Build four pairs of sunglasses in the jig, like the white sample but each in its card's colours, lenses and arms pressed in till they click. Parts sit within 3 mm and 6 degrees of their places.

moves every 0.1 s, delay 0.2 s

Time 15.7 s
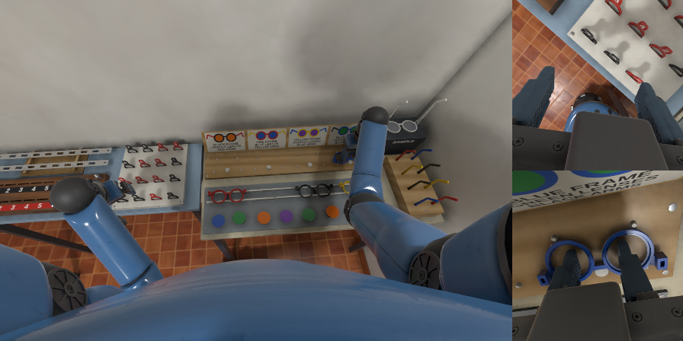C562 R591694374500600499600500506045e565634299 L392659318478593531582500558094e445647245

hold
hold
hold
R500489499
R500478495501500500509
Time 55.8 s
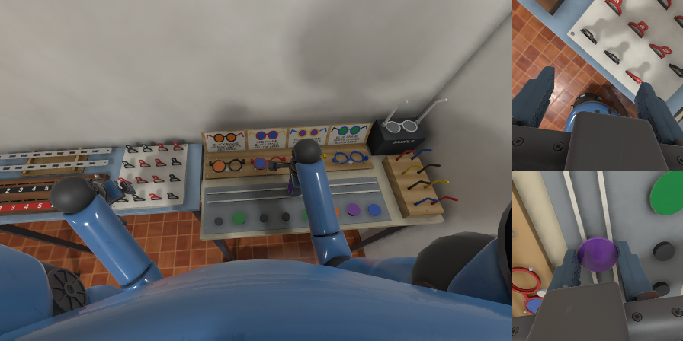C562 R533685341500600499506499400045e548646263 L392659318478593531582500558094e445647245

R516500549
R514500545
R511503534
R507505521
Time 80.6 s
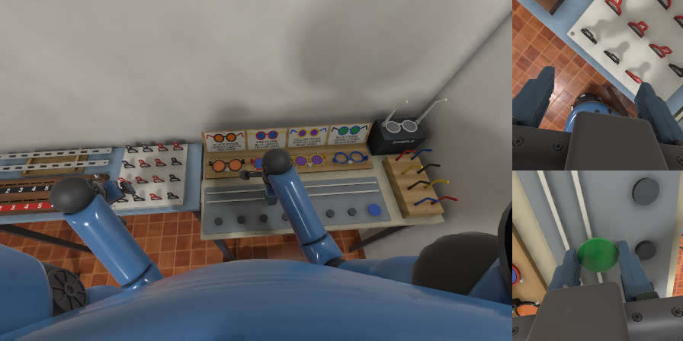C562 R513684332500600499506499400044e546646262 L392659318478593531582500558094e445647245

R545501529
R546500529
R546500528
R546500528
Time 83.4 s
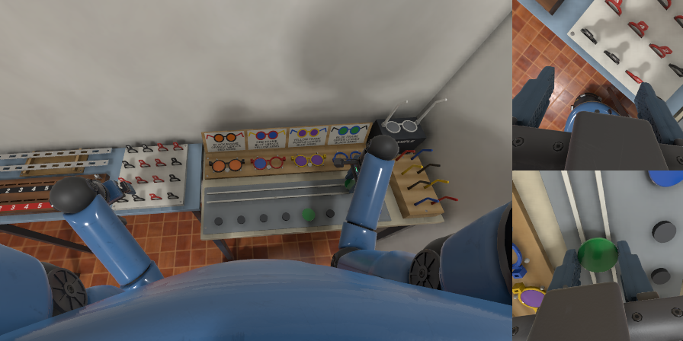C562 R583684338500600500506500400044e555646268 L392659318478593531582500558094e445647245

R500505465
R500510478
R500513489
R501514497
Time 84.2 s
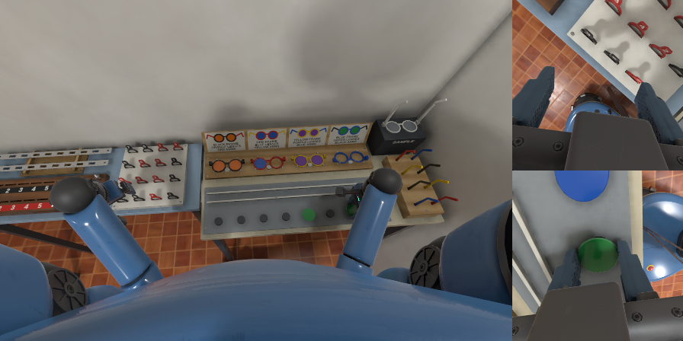C562 R582692319500600500506500400044e547647248 L392659318478593531582500558094e445647245

hold
hold
hold
R500500500
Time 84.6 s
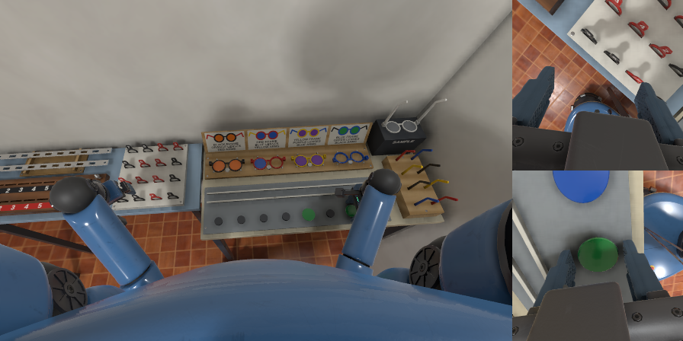C562 R583693319500600500506500400056e548647248 L392659318478593531582500558094e445647245

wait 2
R500492500
R500484500500498500497
R500484502500492500500
R501488505500485500500
R502491511500482500500
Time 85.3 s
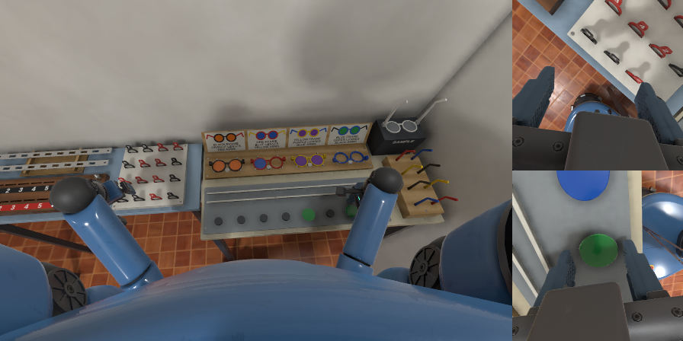C562 R583689319500600500507500400056e548647249 L392659318478593531582500558094e445647245

R502494517500481500500
R503497522500481500500
R504499526500482500500
R504500529500482500500
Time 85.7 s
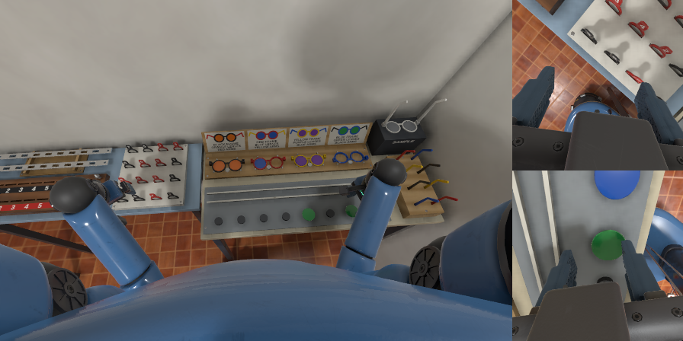C562 R583685324500600500532500405053e550647254 L392659318478593531582500558094e445647245

R504500530500482500500
R504500530500482500500
R505499530500482500500
R505499530500481500500
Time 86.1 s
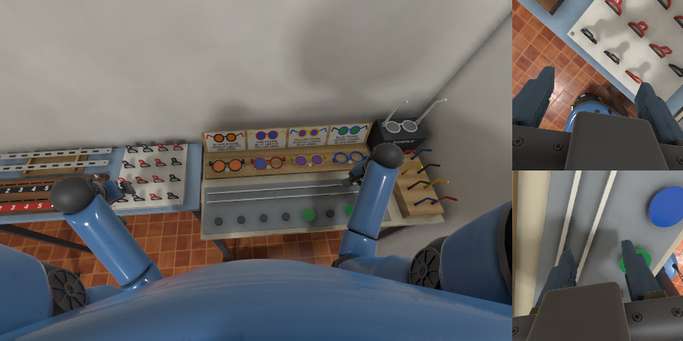C562 R585685336500600500557500418053e555646265 L392659318478593531582500558094e445647245

R504500530501481500500
R504500529501482500500
R504499529500482500500
R504499530500482500500
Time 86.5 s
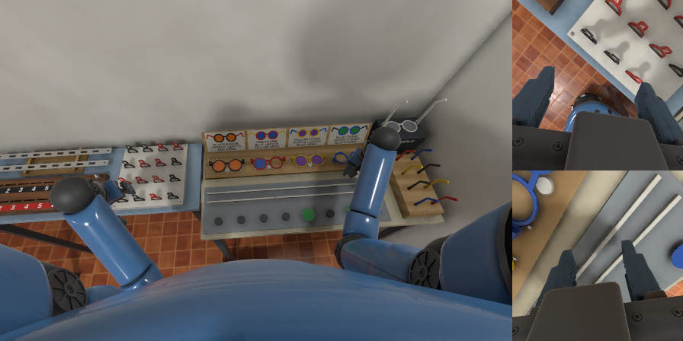C562 R587685349500600500578500438053e559644276 L392659318478593531582500558094e445647245

R504500530500482500500
R504500528500482500500
R504499526501481500500
R503500522501481500500
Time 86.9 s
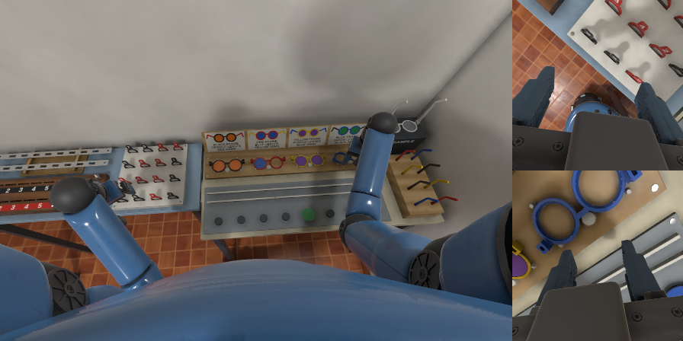C562 R589685363500600499593500462053e562639288 L392659318478593531582500558094e445647245

R503502517500482500500
R502504511500482500500
R501504506500483500500
R500503503500490500500
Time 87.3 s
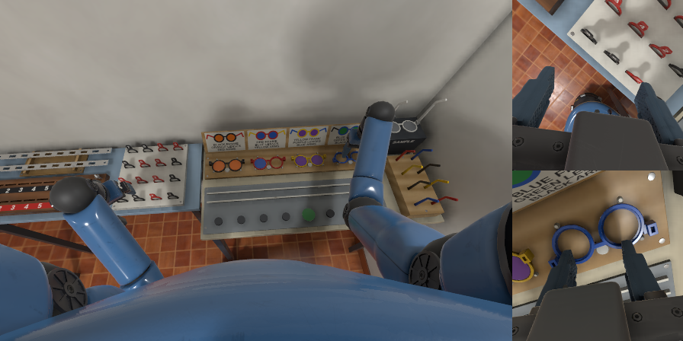C562 R591686373500600499600500493053e565634298 L392659318478593531582500558094e445647245

R500501501501497500500
hold
R500499499500500500500
R500501500499500500500
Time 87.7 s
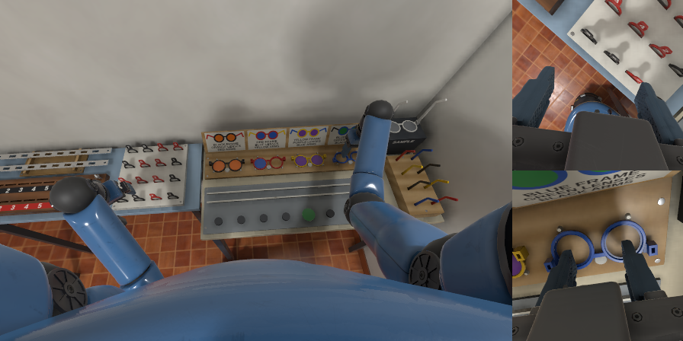C562 R591687374500600500600500506053e565634299 L392659318478593531582500558094e445647245

R500509500494500500500
R500515500489500499500
R500513500491500499500
R500508500
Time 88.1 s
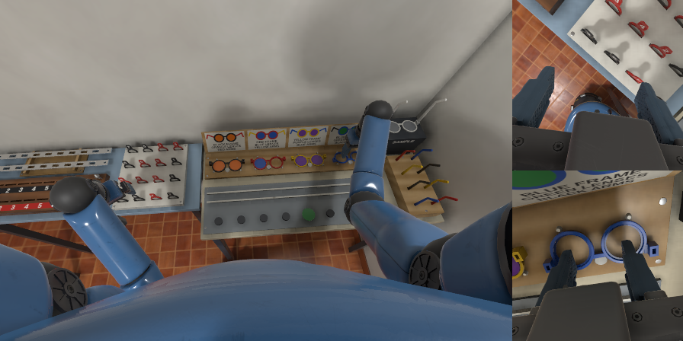C562 R591690374500600494600500507053e566631303 L392659318478593531582500558094e445647245

hold
hold
R500500499500500500472
hold
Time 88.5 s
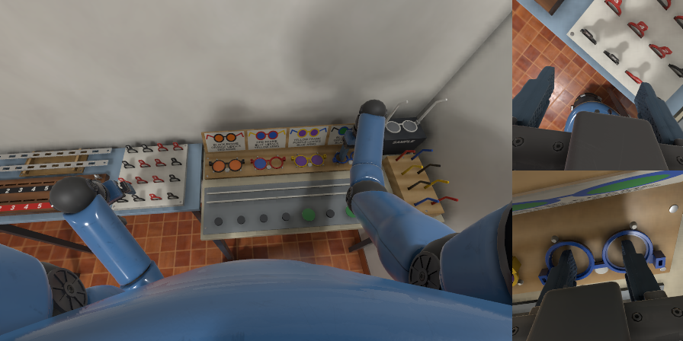C562 R591693374501599488600500507053e566629305 L392659318478593531582500558094e445647245

hold
hold
hold
hold
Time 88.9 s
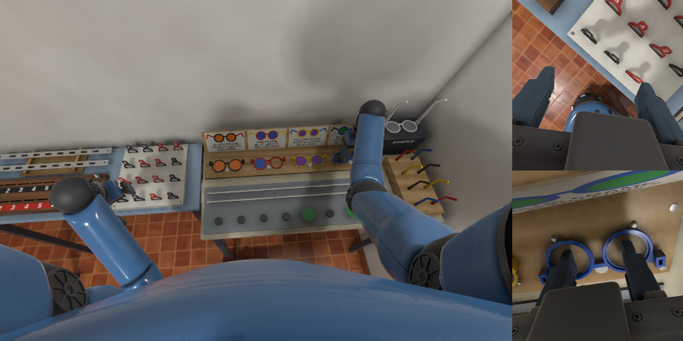C562 R591693374501599488600500507053e566629305 L392659318478593531582500558094e445647245

hold
hold
R500498500500500500494
R500494500
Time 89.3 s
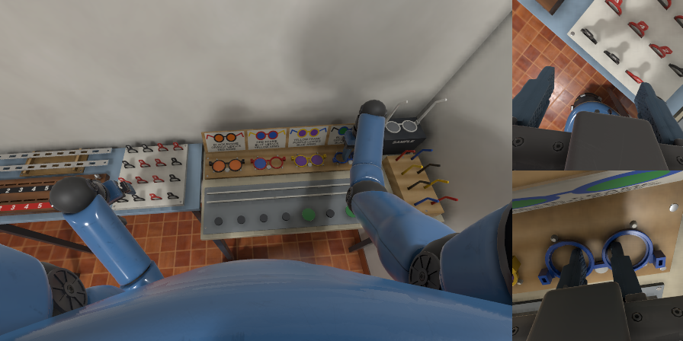C562 R591693374501599488600500507031e566629305 L392659318478593531582500558094e445647245

R500490499501500500500
R500488497504500500500
R501488494507500501500
R501491490507500501500
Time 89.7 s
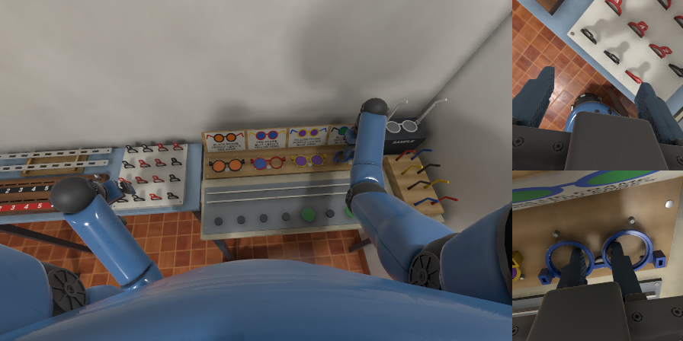C562 R591690374501599489600500507030e566630304 L392659318478593531582500558094e445647245

R501495487506503500500
R501498491504517500500
R501500497501532500500
R500500501500544500500
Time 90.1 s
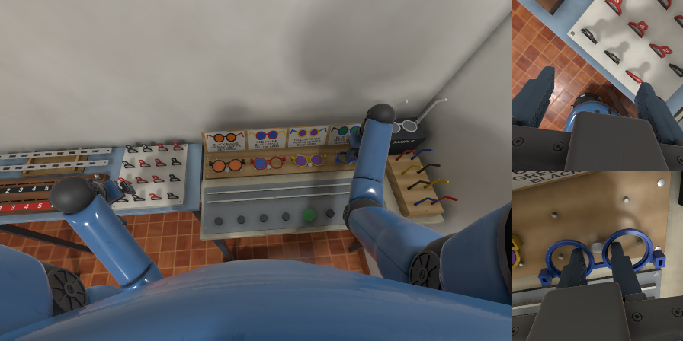C562 R591687370500600500600500501030e565635296 L392659318478593531582500558094e445647245

R500500501500551500500
R500499500500554500500
R500499500500554500500
R500499500500554500500
